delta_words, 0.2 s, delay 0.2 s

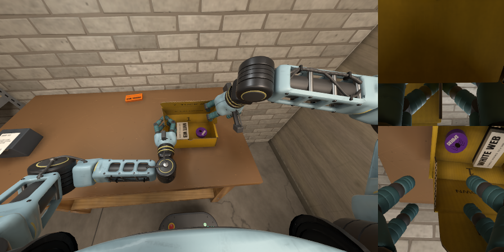R 111 335 332, -9 88 47, -98 1 -20, 55, tips 19 -36 131, 19 35 131, -19 36 131, -19 -36 131. L -103 420 364, -13 4 99, -99 4 -13, 0, tips 19 5 130, 19 -7 130, -19 -7 130, -19 6 130. Base. Head -3 51. Camera 1409, 0 78 63, 100 0 0

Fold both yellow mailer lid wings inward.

R left 2 up 52 near 10 tipnear 11 ccw 36 tipright 9 open 1t500500500i500500500m500500500r500500500 L right 0 tipaway 0 open 1t500477486i500534474m500533474r500467475 B500500500
